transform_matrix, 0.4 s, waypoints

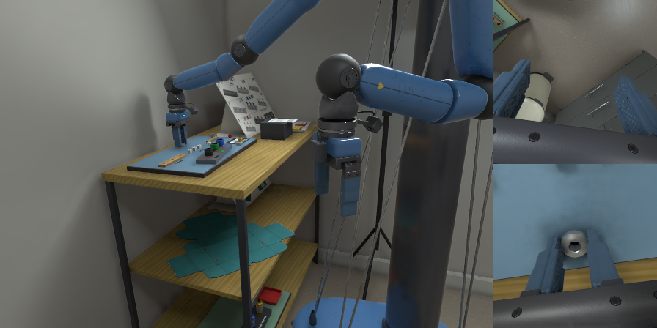R 537 -576 894, 0 0 -100, 59 81 0, 29. L 288 215 939, 0 0 -100, 0 100 0, 94. Base. Camera 578 749 1200, -21 -93 -30, -97 24 -5
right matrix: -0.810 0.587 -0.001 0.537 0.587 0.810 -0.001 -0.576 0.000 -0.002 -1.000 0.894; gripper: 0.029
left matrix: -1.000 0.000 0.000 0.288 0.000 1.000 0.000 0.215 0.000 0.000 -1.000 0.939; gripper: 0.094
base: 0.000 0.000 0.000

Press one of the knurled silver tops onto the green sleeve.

right matrix: -0.810 0.587 0.000 0.536 0.587 0.810 -0.001 -0.575 -0.001 -0.001 -1.000 0.900; gripper: 0.000
